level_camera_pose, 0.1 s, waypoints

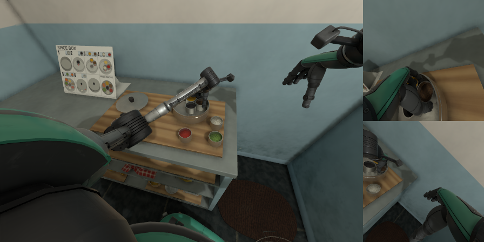R 341 250 342, 0 100 0, 10 0 100, 96, tips 15 -12 123, 21 106 124, 4 106 125, -13 107 122, -28 104 102. L 83 448 558, 0 100 0, 25 0 -97, 35, tips 15 -12 124, 15 -80 125, 6 -45 63, -10 -43 55, -22 -42 51. Base. Camera 505, -4 73 68, 100 5 0
R585562336500600500510500600096t500500500i500500500m500500500r500500500l500500500 L521612389500600500525500403035t500500500i500500500m500500500r500500500l500500500 B500500500

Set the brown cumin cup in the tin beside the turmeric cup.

R585562336500600500510500599096 L521612389500600500525500403020t502491499i501508499l501501501
